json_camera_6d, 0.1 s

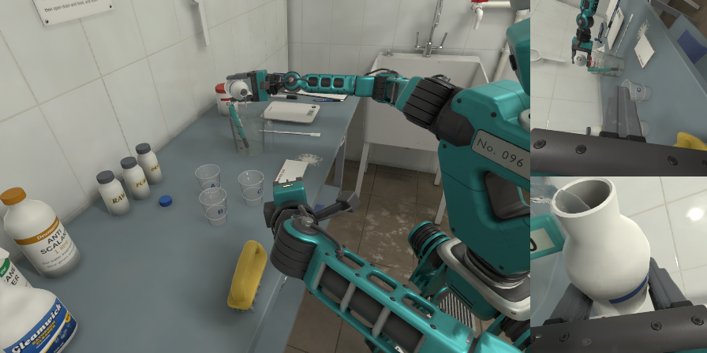R -112 -304 1085, -97 3 22, -13 -88 -45, 63. L 48 24 606, 3 -33 94, 20 93 32, 0. Camera 1469, -7 -80 -59
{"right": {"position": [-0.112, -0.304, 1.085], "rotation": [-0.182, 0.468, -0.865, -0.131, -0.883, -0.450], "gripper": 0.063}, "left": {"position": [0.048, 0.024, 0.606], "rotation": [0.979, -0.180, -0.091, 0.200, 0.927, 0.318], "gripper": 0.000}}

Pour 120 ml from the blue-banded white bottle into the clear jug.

{"right": {"position": [-0.112, -0.305, 1.083], "rotation": [-0.179, 0.491, -0.853, -0.119, -0.871, -0.476], "gripper": 0.057}, "left": {"position": [0.048, 0.024, 0.605], "rotation": [0.980, -0.179, -0.091, 0.199, 0.927, 0.319], "gripper": 0.000}}
